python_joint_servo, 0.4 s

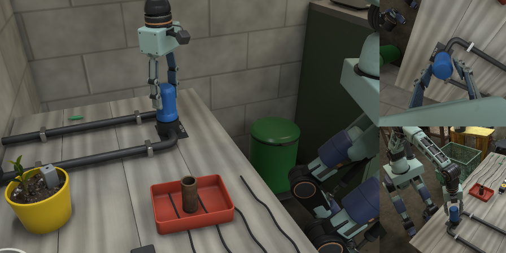R joints -6 41 4 76 -3 63 37, 614 83 113, 0 0 -100, 46 89 0, 64. Torso joints 282. Base. Camera 500 890 497, 6 -86 -51, -100 -4 -5
arm.servo_j([-0.099, 0.723, 0.069, 1.327, -0.050, 1.094, 0.652])
arm.gripper.move(0.064)
torso.move(0.282)
base.move(0.000, 0.000, 0.000)

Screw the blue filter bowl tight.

arm.servo_j([0.023, 0.741, 0.264, 1.317, -0.191, 1.116, -0.162])
